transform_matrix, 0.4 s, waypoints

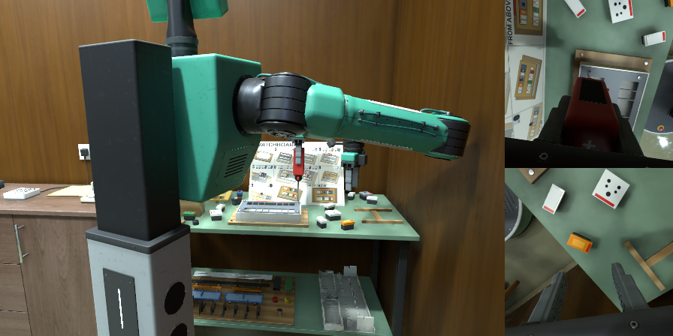R 588 -295 158, -1 0 -100, 99 -14 -1, 52. L 655 -72 224, 0 0 -100, -96 -29 0, 42. Base. Camera -608 -531 459, 87 46 -20, 46 -89 -2
right matrix: 0.145 0.989 -0.008 0.588 0.989 -0.145 -0.003 -0.295 -0.004 -0.007 -1.000 0.158; gripper: 0.052
left matrix: 0.289 -0.957 -0.002 0.655 -0.957 -0.289 0.001 -0.072 -0.002 0.002 -1.000 0.224; gripper: 0.042
base: 0.000 0.000 0.000

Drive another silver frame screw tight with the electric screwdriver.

right matrix: 0.145 0.989 -0.008 0.588 0.989 -0.145 -0.003 -0.295 -0.005 -0.007 -1.000 0.157
left matrix: 0.289 -0.957 -0.001 0.655 -0.957 -0.289 0.004 -0.072 -0.004 0.000 -1.000 0.215; gripper: 0.025
